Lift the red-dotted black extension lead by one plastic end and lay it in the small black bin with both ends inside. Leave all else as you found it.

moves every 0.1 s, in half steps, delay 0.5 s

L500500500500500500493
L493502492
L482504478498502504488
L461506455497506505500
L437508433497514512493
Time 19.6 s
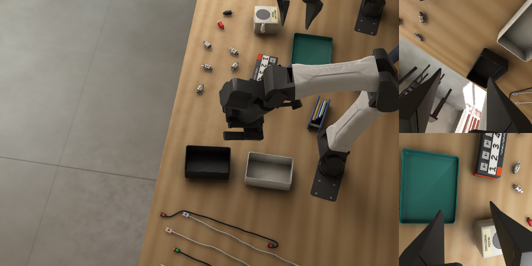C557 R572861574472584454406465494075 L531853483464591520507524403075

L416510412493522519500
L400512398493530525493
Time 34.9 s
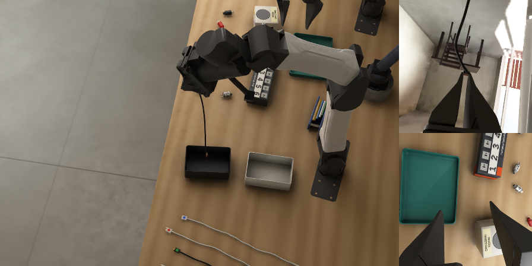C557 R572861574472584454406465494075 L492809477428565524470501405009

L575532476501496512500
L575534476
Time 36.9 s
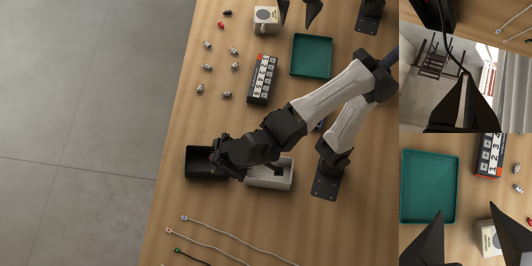C557 R572861574472584454406465494075 L509852446431570516481503402009

L410536531496490500500
L418530548
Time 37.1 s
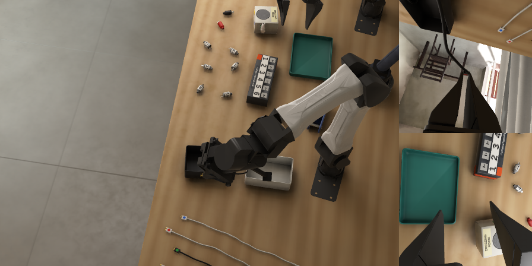C557 R572861574472584454406465494075 L502856446431571517478503402009

L429524562497488501500
L439518573
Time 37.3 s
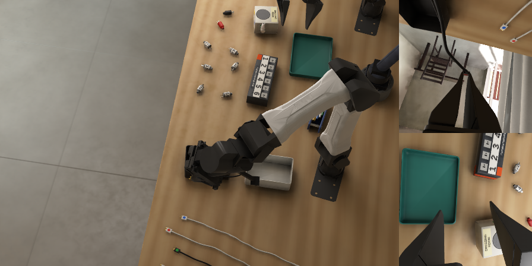C557 R572861574472584454406465494075 L495860446432571518477502403009

L447512579
L457510582
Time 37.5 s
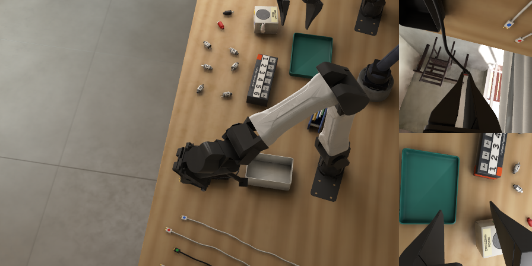C557 R572861574472584454406465494075 L489863448433572517477502403009

L483508574499488502500
L514510560500488500500
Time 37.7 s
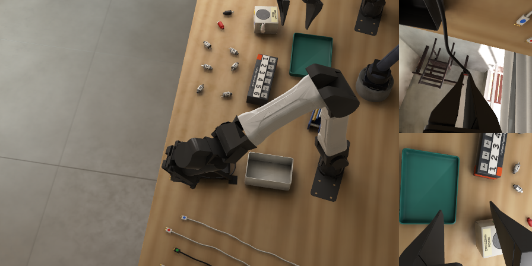C557 R572861574472584454406465494075 L483866453433573516477501403009

L549510532499486497500
L575504504499484497500
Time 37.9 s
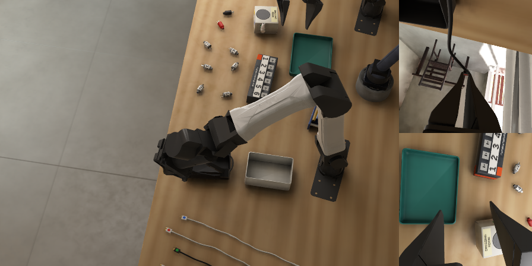C557 R572861574472584454406465494075 L478868461434573516478501402009

L587500484496484498500
L590502474496486500500
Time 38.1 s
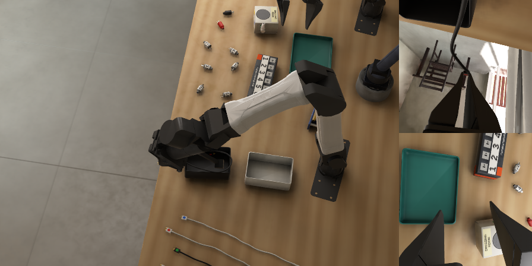C557 R572861574472584454406465494075 L476869468434573515478501402009

L580504471496488500500
L564504473
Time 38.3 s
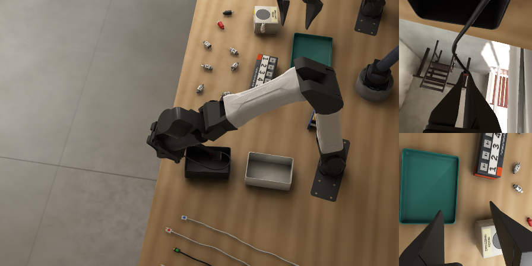C557 R572861574472584454406465494075 L478870472434574515479501402009

L539502478496494503500
hold
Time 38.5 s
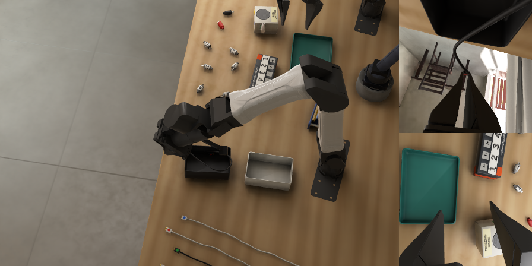C557 R572861574472584454406465494075 L484871472435575513482501402009

hold
hold
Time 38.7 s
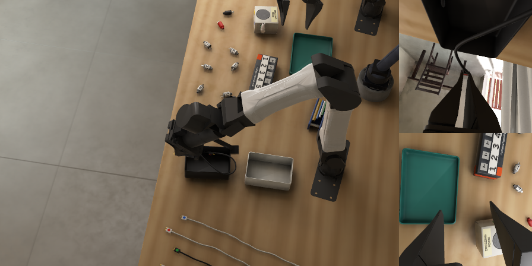C557 R572861574472584454406465494075 L492871470435575510485500401009

L487482499499502506500
L479466503502504510500
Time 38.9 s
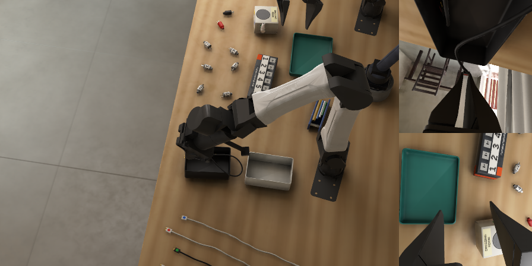C557 R572861574472584454406465494075 L497872468435576508488500401009

L466442506503506512500
L459426512504508515500
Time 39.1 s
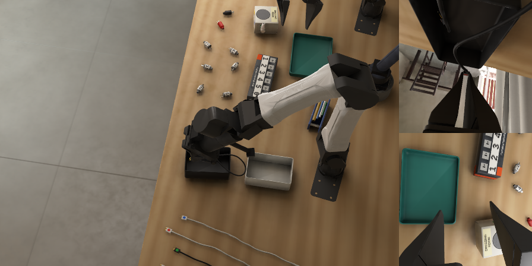C557 R572861574472584454406465494075 L499872468435576507489500401009

L459420516503510512500
L462420520502512510500
